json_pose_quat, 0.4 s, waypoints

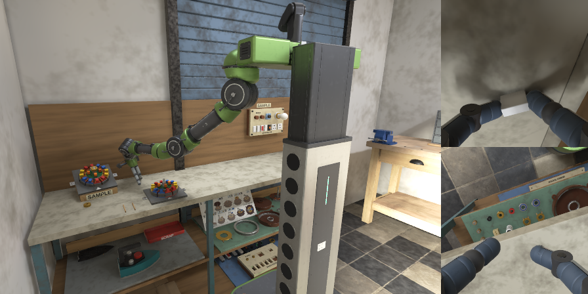R 267 -477 99, 0 0 -100, 24 97 0, 66, tips 0 -21 146, 12 104 128, -12 21 147. L 699 533 18, 8 -23 -97, 100 3 8, 62, tips 0 19 146, 12 -104 128, -12 -16 145. Base. Camera -701 752 519, 85 -48 -23, -49 -87 -1
{"right": {"position": [0.267, -0.477, 0.099], "rotation": [0.001, 0.123, 0.992, 0.002], "gripper": 0.066, "thumb": [0.000, -0.021, 0.146], "index": [0.012, 0.104, 0.128], "middle": [-0.012, 0.021, 0.147]}, "left": {"position": [0.699, 0.533, 0.018], "rotation": [0.109, 0.693, 0.711, -0.052], "gripper": 0.062, "thumb": [0.000, 0.019, 0.146], "index": [0.012, -0.104, 0.128], "middle": [-0.012, -0.016, 0.145]}, "base": [0.000, 0.000, 0.000]}

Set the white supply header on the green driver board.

{"right": {"position": [0.267, -0.478, 0.099], "rotation": [0.001, 0.123, 0.992, 0.003]}, "left": {"position": [0.676, 0.532, 0.082], "rotation": [0.078, 0.832, 0.549, 0.011], "gripper": 0.048, "thumb": [0.000, 0.013, 0.144], "index": [0.012, -0.104, 0.129], "middle": [-0.012, -0.009, 0.142]}}
